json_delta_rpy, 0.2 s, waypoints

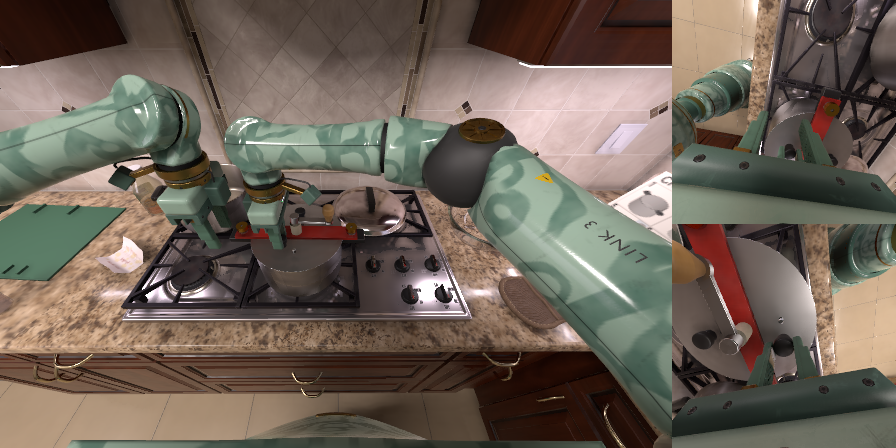R 436 124 229, 0 0 -100, -100 1 0, 26. L 402 223 285, 0 0 -100, 100 -1 0, 44. Base. Head 0 45. Camera 112 0 596, 71 0 -71, 0 -100 0

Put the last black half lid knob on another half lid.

{"right": {"rotation": {"roll": -0.1, "pitch": -0.1, "yaw": 0.9}, "grip": 0.00}, "left": {"position": {"x": -0.2, "y": 0.3, "z": 0.0}, "rotation": {"roll": -0.5, "pitch": -0.2, "yaw": -0.5}}, "base": {"forward": 0.0, "left": -0.2, "turn_left": 0.0}, "head": {"pan": 0.2, "tilt": 0.0}}
